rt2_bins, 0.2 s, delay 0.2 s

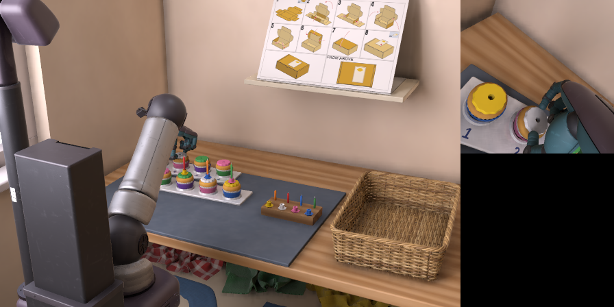R 715 274 54, 0 0 -100, 100 -4 0, 23, tips 17 21 107, 17 73 107, 6 45 64, -10 42 58, -22 41 53. Camera -892 -821 830, 81 46 -37, 49 -87 -2

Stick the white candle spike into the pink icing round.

0 128 128 128 128 128 128 174 128 128 128 128 128 128 128 128 132 129 127 131 128 128 130
